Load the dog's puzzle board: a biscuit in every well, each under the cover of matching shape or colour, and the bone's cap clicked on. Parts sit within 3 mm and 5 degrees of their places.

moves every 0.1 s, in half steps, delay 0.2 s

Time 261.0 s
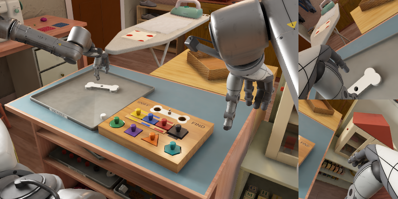C531 R552580373500600500571500570104t509490633i525612635m507613635r489613631e541558273 L448632531502600504464504407034t513484634i516414635m507453580r489456571e353561483

L499518498
L498506497500498500500
hold
hold
hold
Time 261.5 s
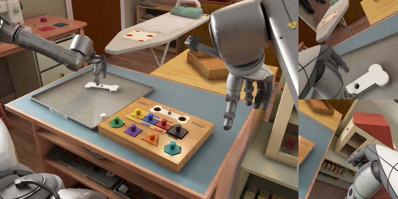C531 R552580372500600500571500570104t509490633i525612635m507613635r489613631e541558273 L446639534502600505476505403034t513484634i516414635m507453580r489456571e355564484

hold
L499518498t500498500i500503500
L499534498t501497500i500505500
L497540499
L497536499t500497500i500505500e512508505
L499524498i500504500
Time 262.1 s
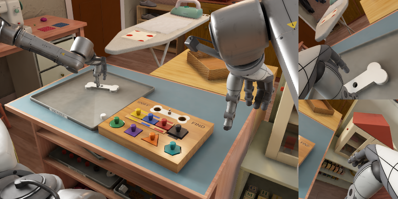C531 R552580372500600500571500570104t509490633i525612635m507613635r489613631e541558273 L446642534501600505476505403032t513483634i516417635m507453580r489456571e356566485

L499512498t501497500
L499506498t501497500
Lt501496500
Lt500497500i500503500m500500499r500500499
Li500504500m500500498r500500498
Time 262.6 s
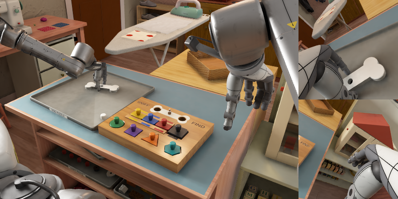C531 R552580372500600500571500570104t509490633i525612635m507613635r489613631e541559273 L446647534501600505476505403026t514480634i516422635m507453580r489456571e357567485

Lt500495499i500505499m500500497r500500497
Lt501489499i501509498m500500496r500500497
Lt501485498i501512497r500500497
Lt501487498i501510498m500500497r500500497
Lt500487498i501510498m500500497r500500497
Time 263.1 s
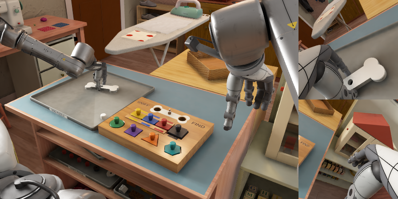C531 R552580372500600500571500570104t509490633i525612635m507613635r489613631e541559273 L446647534501600504476505403019t514476633i517429634m507453576r489456568e357567485

Lt501487498i502511498m500500497r500499497
L498504501t501486497m500500497r500499497
L498498501t501485497i501512497m500500497r500499497
L497490499t501485497m500500497
L497468499t501486497i501513496m500499498r500499498
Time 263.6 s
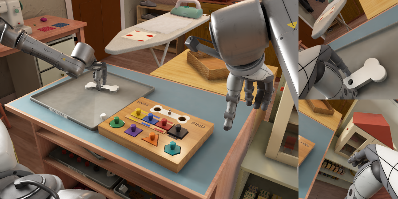C531 R552580372500600500571500570104t509490633i525612635m507613635r489613631e541559273 L446647534501600504476505403017t515474634i517430635m507453571r489455563e357567485

L501446497t501486497m500499498
L514428485501502502500t500486497m500499499r500499499
L529424471501506502500t500486497
L549438453500508500500t500486497e528468497
L564460439500510500500t500486497e545472501
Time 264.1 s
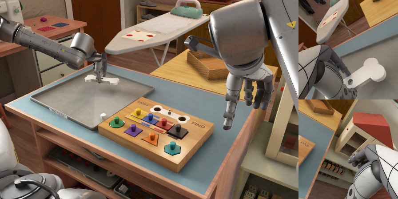C531 R552580372500600500571500570104t509490633i525612635m507613635r489613631e541559273 L449632531501600505474505404017t515474634i516430635m507452568r489454560e356562484

L573478431500510500500t500486497e559482505
L577490429500510500500t500486497e566490505
L575498430500510500500t500486497e569492503
L577500429500510500500t500486497e571492502
L575500430500510500500t500486497e574494500
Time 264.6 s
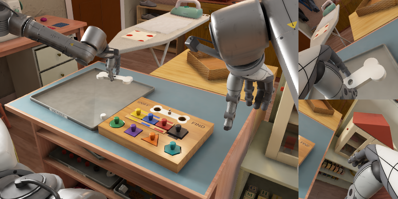C531 R552580372500600500571500570104t509490633i525612635m507613635r489613631e541558272 L466626516502600505466506406017t515474634i516430635m507452568r489454560e367558484

L577500429499510498500t500486497e575496497
L575502430499510498500t500486497e578496494
L575502430500510500500t500486497e580496490
L577500429500510500500t500486497e581498487
L575500430499510498500t499486497e580500483
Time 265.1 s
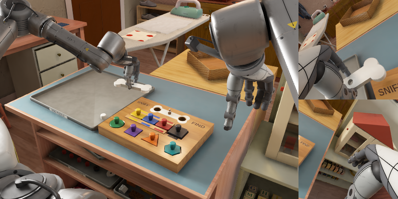C531 R552580372500600500571500570104t509490633i525612635m507613635r489613631e541558272 L487626497502600505458505410017t515474634i516430635m507452568r489454560e386556484

L575502430499510498500t499486497e580500478
L574502429500512500500t499486497e581502476
L575504430500512500500t499486497e582504473
L572508432499510498500t499486497e578506470
L560514441499510498500t499486497
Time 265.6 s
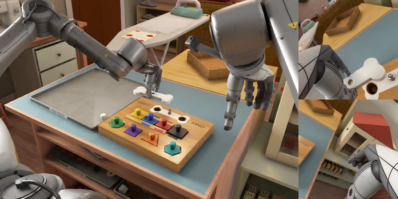C531 R552580372500600500571500570104t509490633i525612635m507613635r489613631e541558272 L509626478502600505449505414017t515474634i516430635m507452568r489454560e408556479

L547518454501510497500t499486497
L529520474501508497500t499486497
L513520487499506498500t499486497
L501512495t499486497
Lt499486497
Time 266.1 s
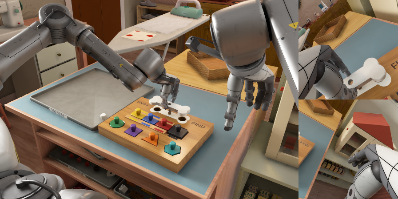C531 R552580372500600500571500570104t509490633i525612635m507613635r489613631e541558272 L522630466503600504442505419017t515474634i516430635m507452568r489454560e423559473

Lt499486497
Lt499486497
L498502501t499486497
Lt499486497
L498502501t498486497
L498506504t498486497
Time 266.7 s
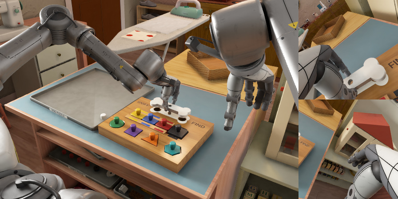C531 R552580372500600500571500570104t509490633i525612635m507613635r489613631e541558272 L523631465503600504442505419017t515474634i516430635m507452568r489454560e423560473

L498510504t498486497
L498516501t498486497
L497518499t498486497
L497520499t498486497
L497518499t498486497
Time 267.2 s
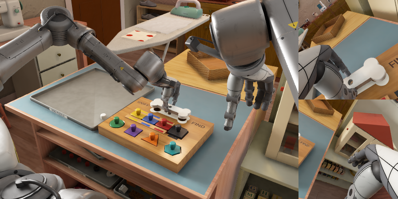C531 R552580372500600500571500570104t509490633i525612635m507613635r489613631e541558272 L523633466503600504442505419017t514474634i516430635m507452568r489454560e424562474

L497518499t498485497e507502496
L497512499t498485497e507500496
Lt498485497
Lt498485497
Lt498486497
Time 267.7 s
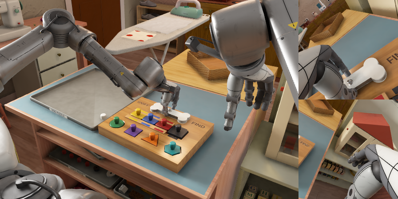C531 R552580372500600500571500570104t509490633i525612635m507613635r489613631e541558272 L523638466503600504442505419017t514474634i516430635m507452568r489454560e425564474

Lt498486497
Lt499493499i501506499
Lt500499500i500500501
Lt500501500i500499500
hold
Lt500501500i500500499
Lt500501500i500499500
Lt499505500i500495500m500500501r500500501
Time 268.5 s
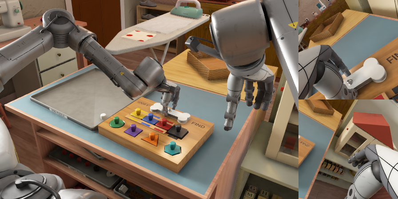C531 R552580372500600500571500570104t509490633i525612635m507613635r489613631e541558272 L523638466503600504442505419020t514476634i516428635m507452568r489454560e425564474

Lt499506500i500493500m500501506r500502505
Lt499506500r500501506
Lm499500507r500501506
Lm499500506r500501506
Lm500500505
L497498499i500499501r500501503
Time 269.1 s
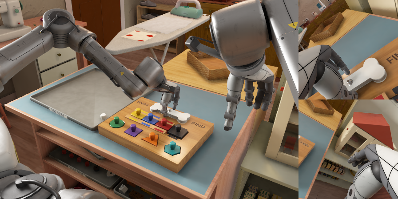C531 R552580372500600500571500570104t509490633i525612635m507613635r489613631e541558272 L523638466503600504442505419028t513481634i516421635m507453575r489455567e425564474

L497496499t500501500m500500502
L498488501t500499500
L498480501t500497500
L488468500
L473456502500504500500
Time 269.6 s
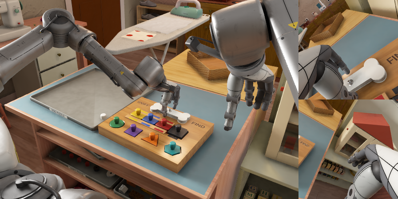C531 R552580372500600500571500570104t509490633i525612635m507613635r489613631e541558272 L523636466503600504442505419030t513482634i516419636m507453580r489457571e424563474

L449458504500508500500
L418472507500510500500e425474526
L398486509500512500500e406476530
L393494507500514500500
L393500507500514500500
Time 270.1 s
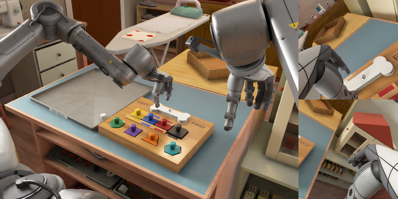C531 R552580372500600500571500570104t509490633i525612635m507613635r489613631e541558272 L513627467504600504438506422027t514479634i516419636m507453580r489457571e413557477

L391502508499514503500
L391504508499514503500
L391506508498514501500e385500505
L393514507498514501500e383504499
L396522508499514503500e386512495
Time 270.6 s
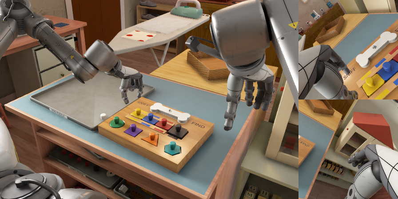C531 R552580372500600500571500570104t509490633i525612635m507613635r489613631e541558272 L484626469504600505428506431027t514479634i516419636m507453580r489457571e383556484

L409534507499514503500e401520493
L433546505498514501500e426516493
L460546503498512501500e461508493
L482536501498510501500e485504497
L493524500500506500500
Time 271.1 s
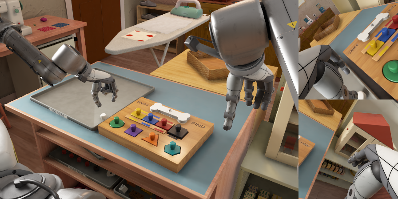C531 R552580372500600500571500570104t509490633i525612635m507613635r489613631e541558272 L460633471505600504420506441027t514479634i516419636m507453580r489457571e356560483

hold
hold
L499500498
hold
hold
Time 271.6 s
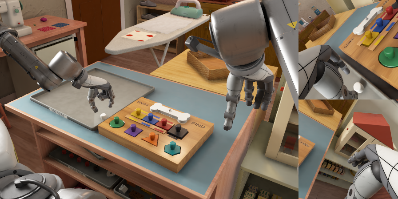C531 R552580372500600500571500570104t509490633i525612635m507613635r489613631e541558273 L458638471505600503417506445027t514479634i516419636m507453580r489457571e353561483

L499518498t500499500i500504500
L500536500t501495500i500507499
L498540501i500507499
L497534499t501496500i500506500
L499524498t501496500i500503500
L499514498t501496500
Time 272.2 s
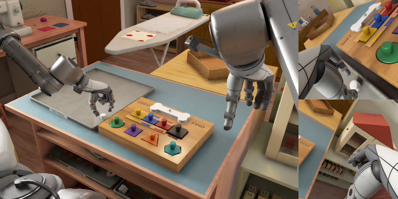C531 R552580372500600500571500570104t509490633i525612635m507613635r489613631e541558273 L458644471504600503417505445020t514475634i516426635m507453580r489457571e355566485

Lt500496499i500504499
Lt500499500i500501500
Lt500499500i500501500
Lt500494499i500506499m500500498r500500499
Lt500499500i500501500m500500501r500500501
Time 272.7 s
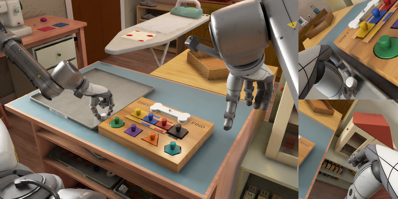C531 R552580372500600500571500570104t509490633i525612635m507613635r489613631e541558272 L458647471504600503417505445014t515471634i517429635m507453580r489457571e356567485

Lt500498500i500503500m500500501r500500501
Li500501500m500500501
Lt500495499i500505499m500500497r500500497
Lt500495499
Lt500496499i500503499m500500496r500500497
Lt500496499m500500497r500500497
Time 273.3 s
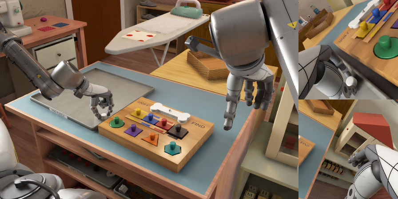C531 R552580372500600500571500570104t509490633i525612635m507613635r489613631e541558273 L458647471504600503417505445009t516468634i517432635m507453578r489457570e356567485

L497494499t500496499i501503499m500500497
L497484499t500496499m500500497r500499498
L501464497t500497499r500499498
L508446498t500496499i500504499
L528430497t500496499r500499499e521448488
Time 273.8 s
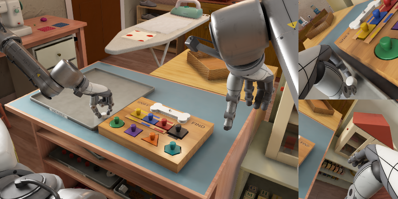C531 R552580372500600500571500570104t509490633i525612635m507613635r489613631e541558273 L458645471504600503417505445009t516467634i517432635m507453574r489456566e355566485

L553424495t500496499
L581438492t500496499m500499499
L599462490t500496499r500500499
L608482490t500495499i501505499
L611494491t500495499m500500499e615486495
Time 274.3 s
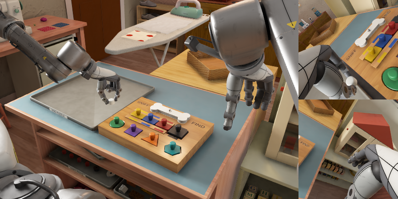C531 R552580372500600500571500570104t509490633i525612635m507613635r489613631e541558273 L469628470504600503417505445009t516468634i517432635m507453573r489455564e364555483

L611500491t500495499e614488489
L611502491t500495499m500500499r500500499
L611504491t500495499
L608508490
L591516493
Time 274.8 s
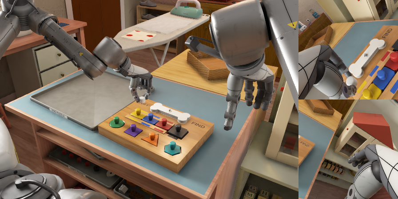C531 R552580372500600500571500570104t509490633i525612635m507613635r489613631e541558273 L499625468504600503417504445009t516467634i517433635m507452571r489455563e394551481

L571520495
L545522497e546516487
L521522499
L505514501
L499506503
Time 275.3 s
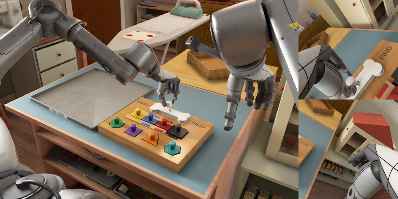C531 R552580372500600500571500570104t509490633i525612635m507613635r489613631e541558273 L522629466504600503417505445009t516467634i517432635m507452571r489455563e415556476

hold
hold
hold
hold
L496502500
hold
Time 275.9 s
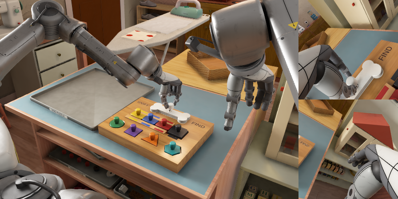C531 R552580372500600500571500570104t509490633i525612635m507613635r489613631e541558272 L523630466504600503417506445009t516467634i517432635m507452571r489455563e416557476

hold
L496500500
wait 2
L495506499
L492512498
L493514500
L496510500
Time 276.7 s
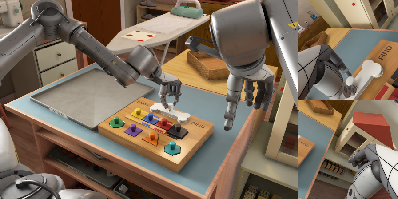C531 R552580372500600500571500570104t509490633i525612635m507613635r489613631e541558272 L522631466504600503417506445009t516467634i517432635m507452571r489455563e416557476

L497508499
L497508499
hold
hold
hold
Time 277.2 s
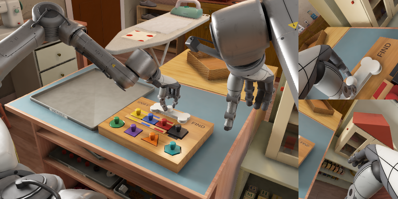C531 R552580372500600500571500570104t509490633i525612635m507613635r489613631e541558272 L522633466504600503417506445009t516467634i517432635m507452571r489455563e416559477

hold
L497502499t500492498i501509497
L497504499t502478493i503522492m500500501r500500501
L497508499t504464484i506535483m500501500
L497510499t505460480i508539479m500500499r500499499
L497514499t505460480i508539479m500499498r500499498
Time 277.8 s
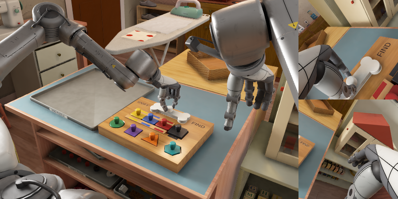C531 R552580372500600500571500570104t509490633i525612635m507613635r489613631e541558272 L522634466505600503417506445007t516466634i517433635m507452571r489455563e416559477

L497518499t505461481m500499498
L497522499t504462481i508540478m500500498r500499498
L497524499t504462481
L497524499t504462481m500500499
Lt505462481i508540479
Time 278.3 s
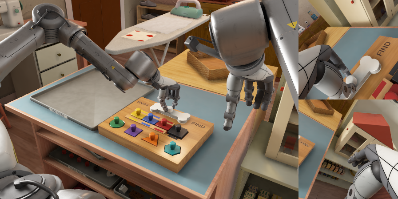C531 R552580372500600500571500570104t509490633i525612635m507613635r489613631e541558273 L522635466505600504417506445006t516464633i517433635m507452569r489453561e416560477

L498514501t504462481
L500506500t504463481
L500500500t504463481
L498496501500502500500t504462481
L498494501t505462481
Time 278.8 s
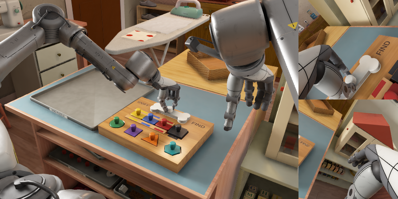C531 R552580372500600500571500570104t509490633i525612635m507613635r489613631e541559273 L522635466504600503417505445005t516463633i517432635m507452568r489453560e416560477

Lt505462481
Lt505462481
Lt505462481
Lt504465483i507538480
Lt503472488i506531486m500499499
Lt502480493i504524491r499500499
L500494500t501488496i503516495
L497492499t501492498i502511497
L497490499t500493499i500508498
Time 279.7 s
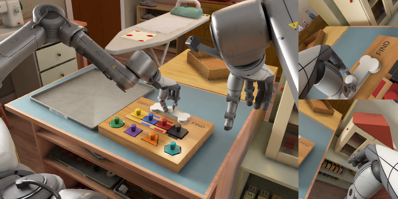C531 R552580372500600500571500570104t509490633i525612635m507613635r489613631e541558272 L522635466504600503416505446007t516464633i517432635m507451567r489453560e416560477

L497488499t501495499i500507498m500501501r500500501
Lt501496499i500505499m500501502r501501502
Lt501497499i501503499m500501503r501501503
L497500499m500501504r500501503
Lt500498499i500503499m500501504r500501503
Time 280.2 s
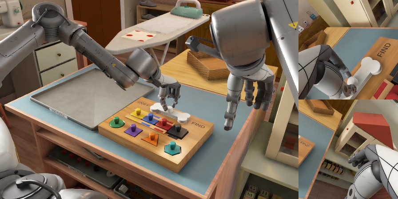C531 R552580372500600500571500570104t509490633i525612635m507613635r489613631e541558272 L522633466504600503416505446009t516466634i516432635m507452568r489454560e415559477

Lt501499500i500502500m500500502
L497500499t500499500i500501500m500499499r500500499e504492495
Lt500500501i500499500m500500498r500499498
L497496499t500501500m500500498
L497494499i500498500
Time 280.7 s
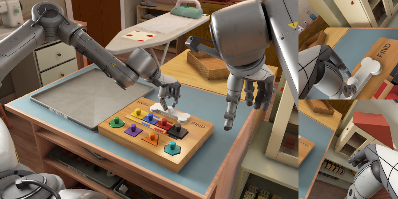C531 R552580372500600500571500570104t509490633i525612635m507613635r489613631e541558272 L522633466504600503416505446009t516467634i517431636m507452572r489455564e416558477

L496488500t500502499
L496480500t499505500i500495500m500501505r500502504
L497468499t499509500i500492500m499500505r500501506
L498458501498504504500t498511500i499490500m499500504r500501506
L499444503495514512500t498512500i499489500m499500506r500501505
